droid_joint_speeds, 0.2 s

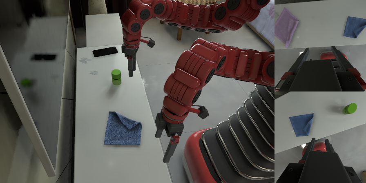R joints -11 9 29 23 59 -40 39, 548 -250 249, -1 0 -100, -43 -90 1, 35. L joints 9 8 -31 31 -73 -39 -40, 522 188 291, 14 0 -99, 3 -100 0, 80. Torso joints 544. Camera 677 596 914, -13 -72 -68, -99 17 1

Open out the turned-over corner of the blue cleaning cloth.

[-0.84, 0.02, 0.06, -0.14, -0.13, 0.09, 0.77, 0.56, 0.00, 0.00, 0.00, 0.00, 0.00, 0.00, 0.00, 0.00, 0.001]
